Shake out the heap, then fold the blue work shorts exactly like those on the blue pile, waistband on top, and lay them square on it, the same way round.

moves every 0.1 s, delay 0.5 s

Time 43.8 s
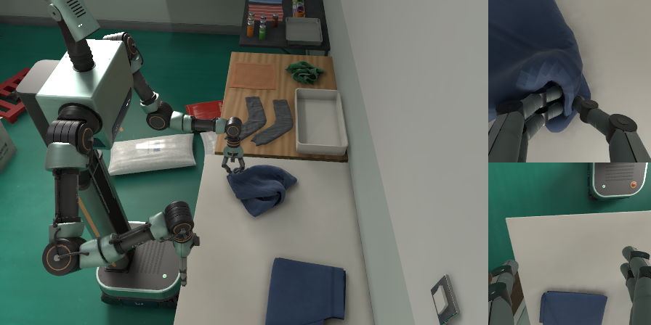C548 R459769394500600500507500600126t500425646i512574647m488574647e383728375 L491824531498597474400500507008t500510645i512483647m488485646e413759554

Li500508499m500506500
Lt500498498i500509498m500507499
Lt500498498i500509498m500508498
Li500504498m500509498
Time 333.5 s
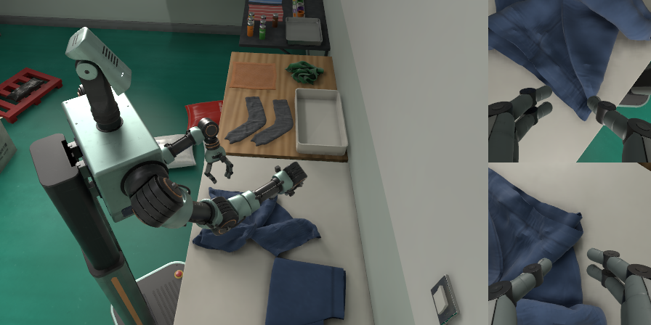C548 R539805488486593533585494553044t500469645i512530647m488529647e484748421 L478805508521593469416500445043t500531645i512470647m488470647e400762482

B499488525
B499492517
B500495510
hold
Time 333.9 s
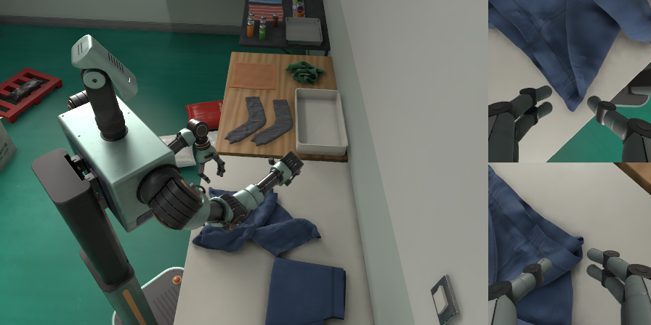C548 R534805499481593531576494565044t500469645i512530647m488529647e489748424 L470805509525593472425500433043t500531645i512470647m488470647e398762472

hold
hold
hold
hold
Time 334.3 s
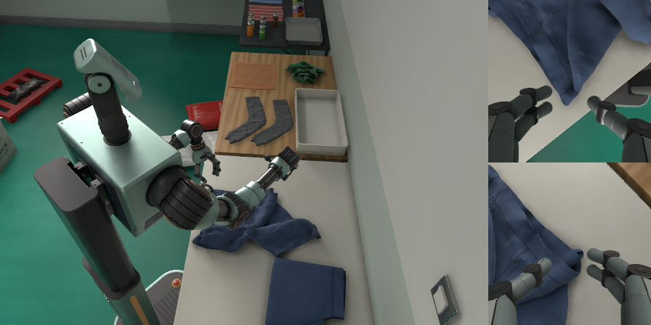C548 R531805504479593529571494570044t500469645i512530647m488529647e492748426 L467805509527593474431500428043t500531645i512470647m488470647e397762467

R500499497
R503499491498501499500 L500500498
R507500484496501497500 L500501497
R509502480495501496500 L500503497
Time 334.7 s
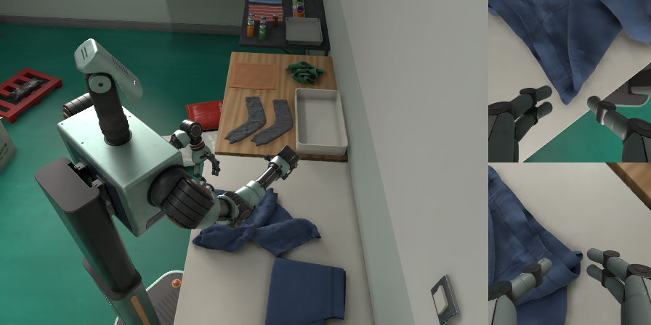C548 R531805505479593529570494571044t500469645i512530647m488529647e492748426 L466805509527593474431500427043t500531645i512470647m488470647e397762466

R509503478495501496500 L500504496
R510505478494502496500 L500506496501500501500
R510508478494502495500 L500508496
R509510480493502495500 L500510496
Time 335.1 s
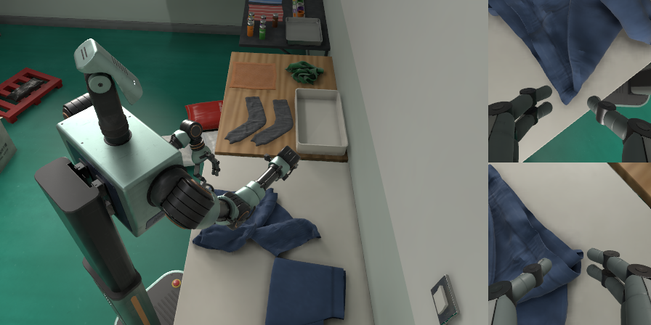C548 R532805503480594528571494570044t500469645i512530647m488529647e492748425 L466805509527593474431500427043t500531645i512470647m488470647e397762466

R508511482493502495500 L500512497
R506513484493502494500 L500514497501500500500
R505514487493501494500 L500514497
R504515491495501497500 L500515497
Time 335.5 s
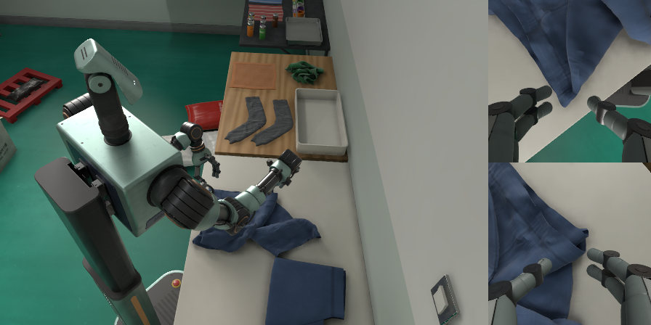C548 R536807494486597521572495569044t500469645i512530647m488529647e492750422 L467807508527593475431500427043t500531645i512470647m488470647e397762465

R504516494 L500516498
R503518495 L500518498
R502519495500500499500 L500518498
R501519496 L500518499
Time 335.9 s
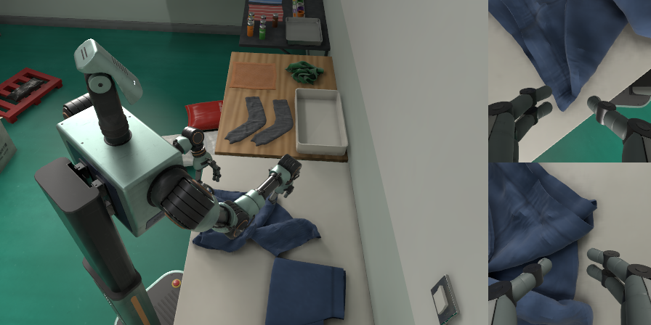C548 R540812486494599512574496568044t500469645i512530647m488529647e491752419 L467813507526593475431500428043t500531645i512470647m488470647e397762463

R500517498 L500516499
R499510499 L500510499
hold
R499499499
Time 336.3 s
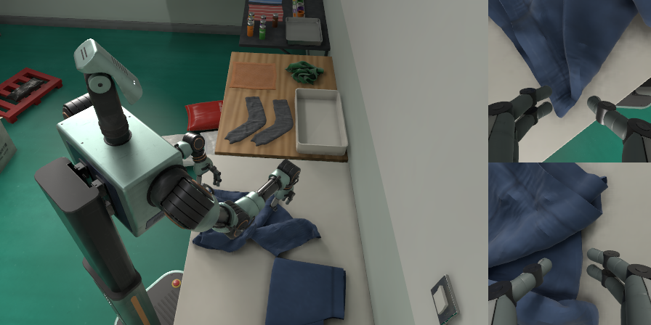C548 R542820483497600507574498567044t500469645i512530647m488529647e492752419 L467820506526593475431500428043t500531645i512470647m488470647e397762463

hold
hold
hold
hold
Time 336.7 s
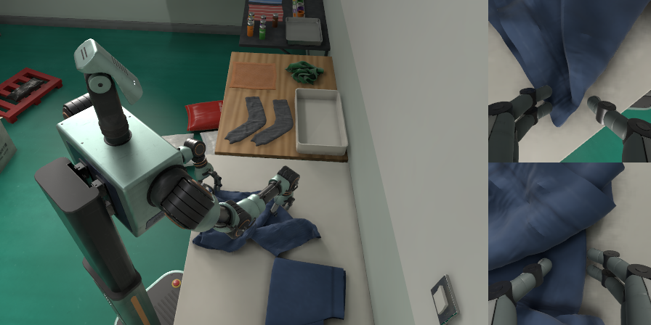C548 R543827482498600507574497567044t500469645i512530647m488529647e493751419 L468827505526593475431500428043t500531645i512470647m488471647e396762464

hold
R499501500 L499501499
R499502500 L500502499
R499502500 L500502499
R500501500 L500501499
R500501500 L500502498m500499500
R499502499
Lm500498500
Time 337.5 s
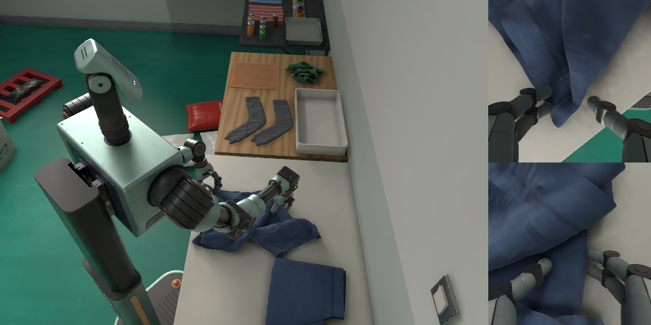C548 R543828482498600507574497567044t500469645i512530647m488529647e493751419 L468827505526593476431500427043t500531645i512470647m488471647e396762464

R499501499 L499501499
hold
hold
Lm500498501
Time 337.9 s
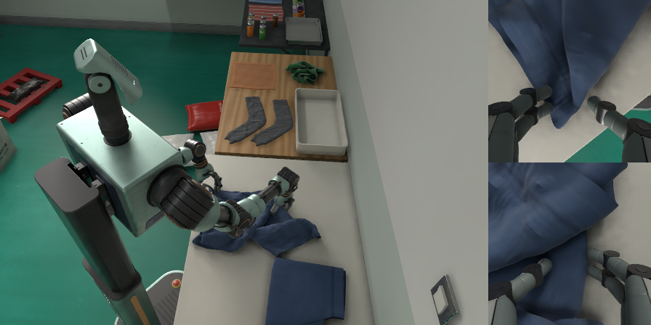C548 R543828483498600507574497567044t500469645i512530647m488529647e493751420 L468828505526593476431501427043t500531645i512470647m488471646e397762464

Rt500501501i500498500m500498500 Lt500499500i500502500m500499501
Rt500504500i500495500m500495500 Lt500495500i500506500m500503501
Lm500504501
R499502500t500505500i500495500m500495500 Lt500495500i500506500
Rt500505500i500495500m500495500 Lt500495500i500506500m500505500
Ri500495500m500495500 Lt500495500i500506500m500505500
Rt500504500i500495500m500495500 L499502499t500495500i500506500m500505500
Rt500504500i500495500m500495500 Lt500495500i500506500m500505500
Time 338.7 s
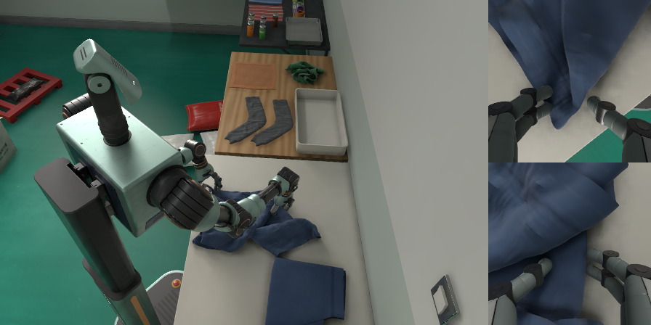C548 R543828482497600507574497567041t500470645i512528647m488528647e494751420 L468828505527593476431501427041t500530645i512472647m488471646e397762464

Rt500504500i500495500m500495500 Lt500495500i500506500m500505500
Rt500504500i500495500m500495500 Lt500495500i500506500
Rt500504500i500495500m500495500 L499502499t500495500i500506500m500504500
Rt500504500i500495500m500495500 Lt500495500i500506500m500504501
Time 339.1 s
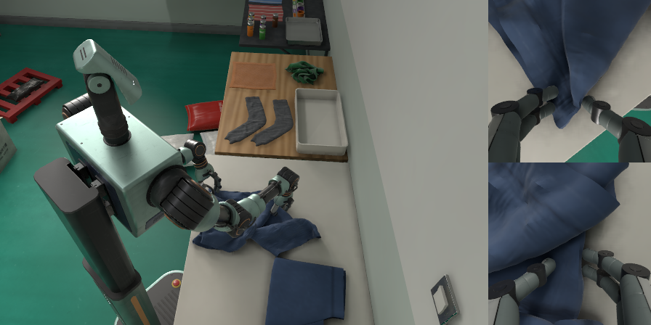C548 R542828483497600507574497567031t500474645i512523647m488522647e494751420 L468828505527593476431501427029t500524645i512479647m488475646e397762464

Rt500504501i500495500m500494500 Lt500495500i500506500
Rt500504501i500495500m500494500 Lt500495500i500506500m500504501
Rt500504500i500495500m500494500 L498503498t500495500i500506500m500505500
Rt500506500i500494500m500494500 Lt500494500i500507499m500505500
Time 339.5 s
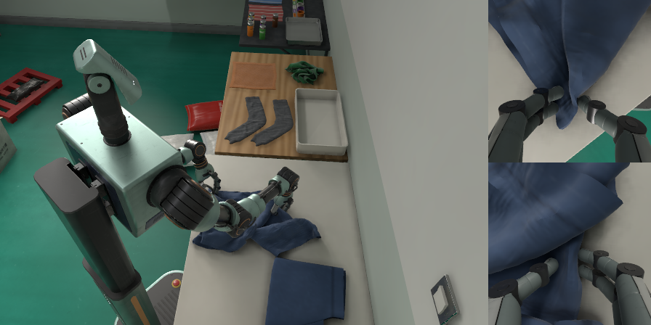C548 R542829483497600507574497567023t500477645i512517647m488517647e494751420 L468828505527593476431501427018t500518645i512486647m488479646e397762464

R500502499t500506500i500494500m500494500 Lt500494500i500508499m500505500
Ri500494500m500494500 Lt500494499m500505500
Rt500506500i500494500m500494500 L498502499m500499500
Rt500501499i500494499m500494499 Lt500488495i500510495m500507498
